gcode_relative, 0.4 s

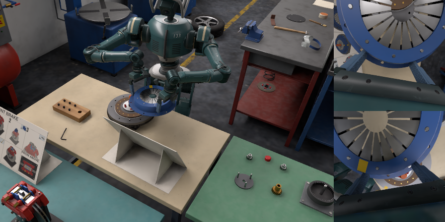R 371 -91 211, 9 13 -99, 82 -57 0, 110. L 486 83 216, -11 -14 -98, -85 53 2, 110. Base. Camera 1809 310 1277, -76 -13 -63, -20 98 5

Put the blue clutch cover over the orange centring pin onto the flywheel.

T1 G91 G1 X0.0 Y0.0 Z0.0 A0.0 B0.0 C0.0 S109.6
M100 (base) -32.7 -51.2 -8.1
